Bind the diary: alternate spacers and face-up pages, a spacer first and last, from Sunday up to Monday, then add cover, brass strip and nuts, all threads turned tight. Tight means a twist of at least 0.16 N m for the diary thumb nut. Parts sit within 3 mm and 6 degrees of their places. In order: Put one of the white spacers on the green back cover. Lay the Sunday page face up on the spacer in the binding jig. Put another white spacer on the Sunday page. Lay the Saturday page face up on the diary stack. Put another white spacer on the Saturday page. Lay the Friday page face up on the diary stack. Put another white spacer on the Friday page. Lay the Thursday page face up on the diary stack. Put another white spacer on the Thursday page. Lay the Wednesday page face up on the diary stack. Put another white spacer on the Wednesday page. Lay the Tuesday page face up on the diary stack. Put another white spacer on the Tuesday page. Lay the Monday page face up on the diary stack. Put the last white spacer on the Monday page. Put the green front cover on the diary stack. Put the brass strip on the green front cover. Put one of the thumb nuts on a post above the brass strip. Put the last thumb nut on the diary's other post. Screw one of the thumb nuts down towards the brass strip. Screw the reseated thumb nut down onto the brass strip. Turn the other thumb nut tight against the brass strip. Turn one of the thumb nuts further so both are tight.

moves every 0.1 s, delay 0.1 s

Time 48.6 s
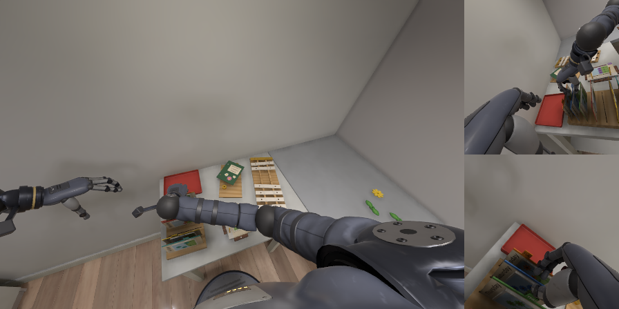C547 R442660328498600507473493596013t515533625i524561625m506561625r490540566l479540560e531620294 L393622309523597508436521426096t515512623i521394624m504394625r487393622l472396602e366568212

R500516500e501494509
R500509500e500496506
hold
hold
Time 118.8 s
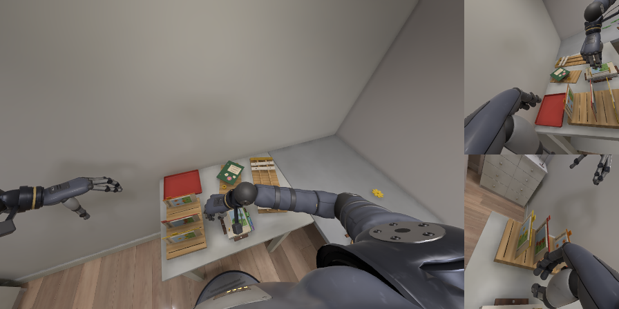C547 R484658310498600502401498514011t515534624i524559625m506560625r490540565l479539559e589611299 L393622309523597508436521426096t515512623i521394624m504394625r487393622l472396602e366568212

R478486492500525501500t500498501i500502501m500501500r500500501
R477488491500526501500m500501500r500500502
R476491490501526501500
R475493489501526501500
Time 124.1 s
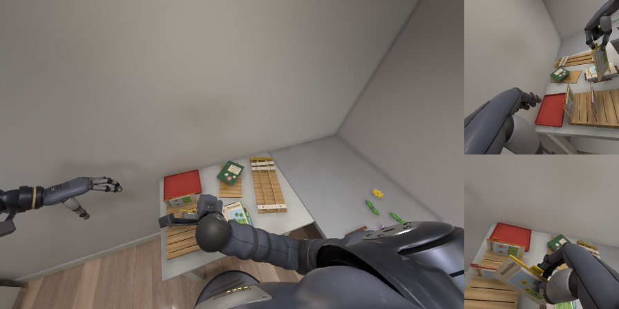C547 R475633303468595501507501600001t515539624i523554625m506555625r490542556l478541551e556633271 L393622309523597508436521426096t515512623i521394624m504394625r487393622l472396602e366568212

R523508511488519507500
R523509510487518507500
R522510510486517508500
R522512510486516508500e507501486
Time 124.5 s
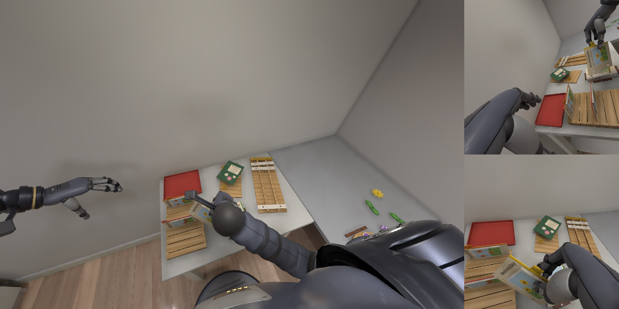C547 R485636308457590496533521592001t515539624i523554625m506555625r490542556l478541551e560634263 L393622309523597508436521426096t515512623i521394624m504394625r487393622l472396602e366568212

R522513510485515507500e512499497
R522514510484515507500e517497506
R521514511483514508500e518497505
R521515511483513509500e513498496
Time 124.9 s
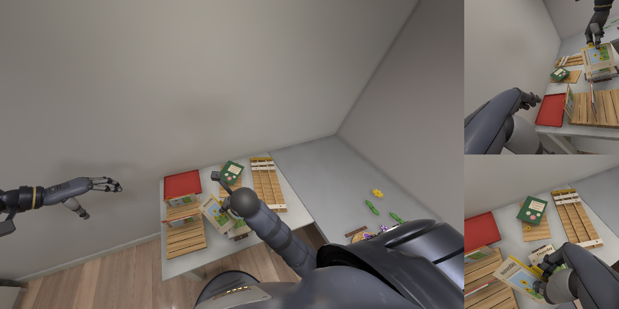C547 R494642312445582487549545575001t515539624i523554625m506555625r490542556l478541551e565633261 L393622309523597508436521426096t515512623i521394624m504394625r487393622l472396602e366568212

R521516510483511510500e508499489
R520517508483510512500e513498491
R520518508483509513500e519496495
R520520509483507514500e515497494
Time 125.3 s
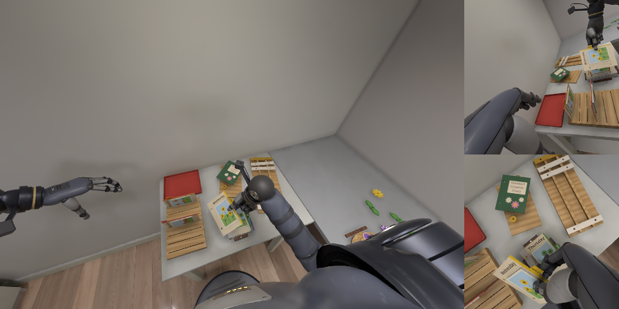C547 R502648316430568478551569551001t515539624i523554625m506555625r490542556l478541551e571633258 L393622309523597508436521426096t515512623i521394624m504394625r487393622l472396602e366568212

R519521509483505516500e508498492
R517522508484504517500
R516522507485503517500
R516522507486502517500
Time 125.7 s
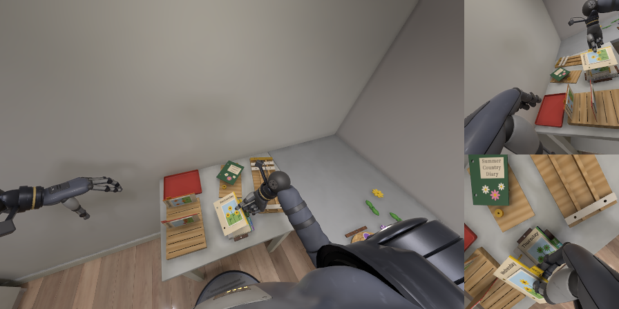C547 R509656319415543471536589527001t515539624i523554625m506555625r490542556l478541551e575632255 L393622309523597508436521426096t515512623i521394624m504394625r487393622l472396602e366568212

R515521507487502517500
R513521506488502515500
R508520503492502509500
R504518501496501504500
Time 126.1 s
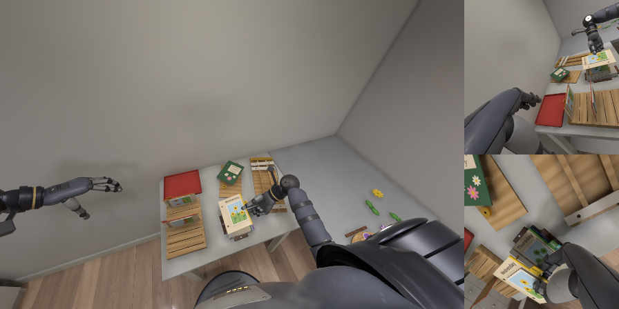C547 R516664322407515468513599507001t515539624i523554625m506555625r490542556l478541551e575632256 L393622309523597508436521426096t515512623i521394624m504394625r487393622l472396602e366568212

R501511500
hold
hold
hold
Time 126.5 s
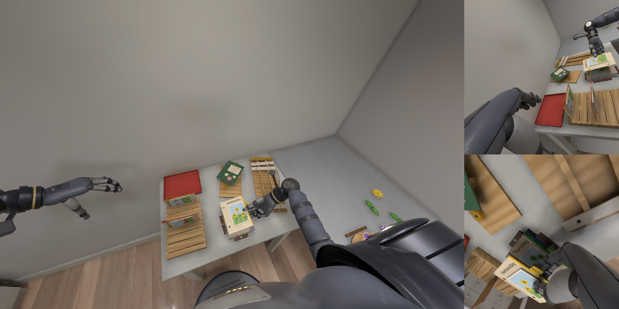C547 R517669322406510468509599503001t515539624i523554625m506555625r490542556l478541551e575632257 L393622309523597508436521426096t515512623i521394624m504394625r487393622l472396602e366568212

R500503500
R500506500
R499507500
R499507500
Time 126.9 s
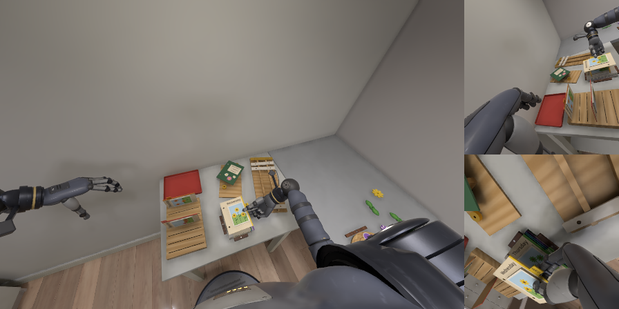C547 R517670322406510468510599503001t515539624i523554625m506555625r490542556l478541551e574632257 L393622309523597508436521426096t515512623i521394624m504394625r487393622l472396602e366568212

R500508500499500500500
R500508500
R500507500
R500506500
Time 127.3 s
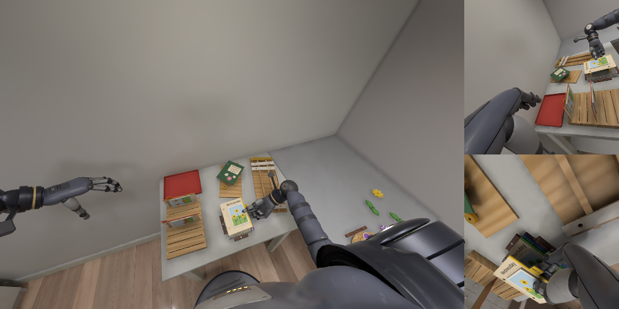C547 R516674322406510468510599503001t515539624i523554625m506555625r490542556l478541551e574632258 L393622309523597508436521426096t515512623i521394624m504394625r487393622l472396602e366568212

hold
hold
hold
R500503500501500498500t501515494i499491497m500493497r500501499l500501500
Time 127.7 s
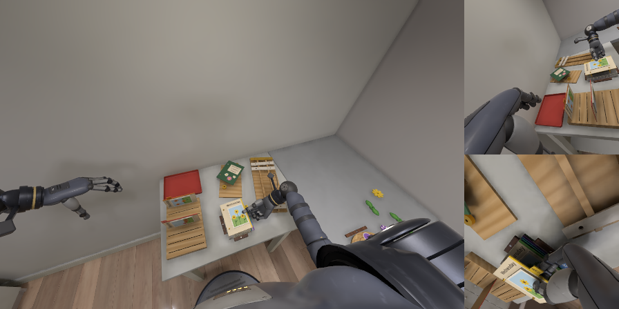C547 R516675322406510468510599503001t515539624i523554625m506555625r490542556l478541551e574632258 L393622309523597508436521426096t515512623i521394624m504394625r487393622l472396602e366568212

R500505500503500494500t501513495i499493497m500495497
R500504499504500489500t500511496i499494498m500495498
R499501499505500485500t500508497i499496498m500497498
R498499499505500483500t500503500i500499500m500499500
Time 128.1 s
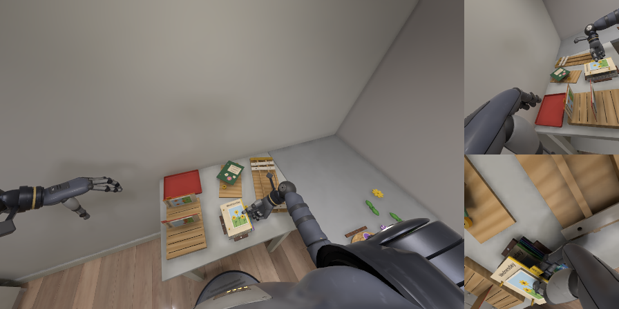C547 R516677322407519468518598506001t515538624i524554625m507555625r490543556l478542551e574632257 L393622309523597508436521426096t515512623i521394624m504394625r487393622l472396602e366568212

R498498500506500483500t500499500i500501500m500501500
R499498500506500484500t500498500i500502500m500502500
R500498500505500486500t500497500i500503500m500503500
R503499501504500489500t500497500i500504500m500504500
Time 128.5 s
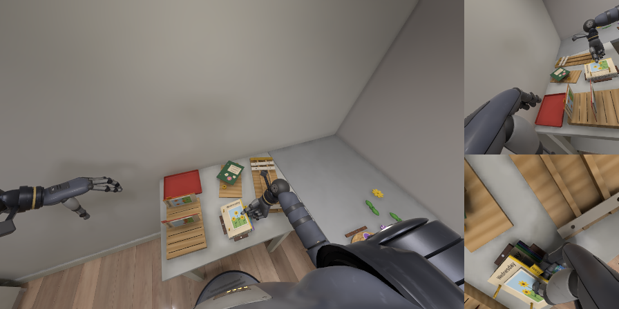C547 R516677322415544471542590514005t515537625i524556626m507557625r490543556l478542551e575632256 L393622309523597508436521426096t515512623i521394624m504394625r487393622l472396602e366568212

R507500503503500492500i500504500m500502500r500499501l500499501
R510502503502500493500m500501500r500498504
R511502503502500494500l501499503
R507501502i499500500r500499507l501498506
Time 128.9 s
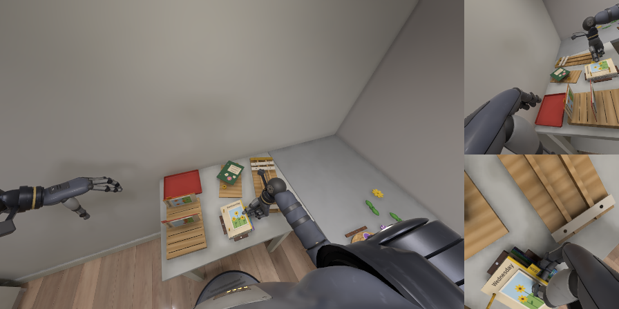C547 R519678323422557474554582518011t514534625i524560625m507560625r490542557l478541552e576631257 L393622309523597508436521426096t515512623i521394624m504394625r487393622l472396602e366568212

Rl501499504
Rr500500504l500500503
Rr500500502l500500502
R501500501r500500502
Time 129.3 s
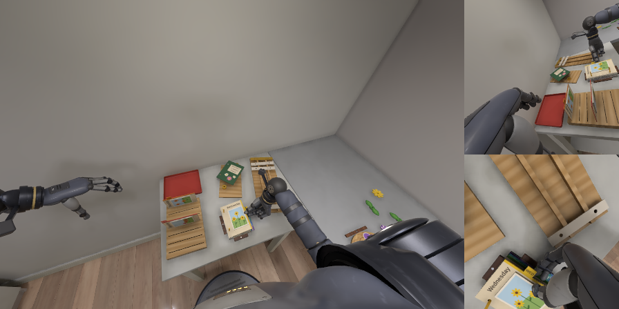C547 R521678324424559474556581519011t515534624i523560625m507560625r490541564l478540557e577631257 L393622309523597508436521426096t515512623i521394624m504394625r487393622l472396602e366568212

R508499503
R516496505500499499500t500496500i500504500m500504500l501500501
R521488507502495497500t500491500i500508500m500509500
R522481509505490494500
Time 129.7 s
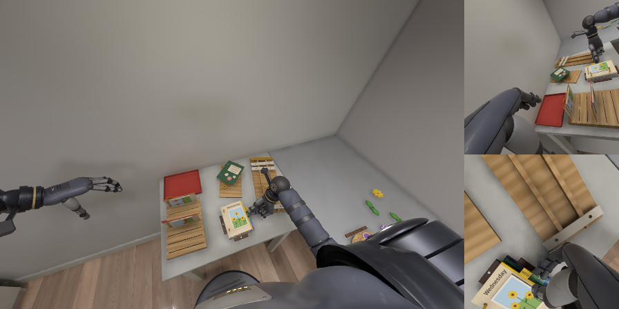C547 R525677325425560473557580520016t515532625i523562625m507562625r490540566l479540559e579630258 L393622309523597508436521426096t515512623i521394624m504394625r487393622l472396602e366568212

R518482508508485490500
R512485506510481487500
R509488505511478486500
R508489504511478486500
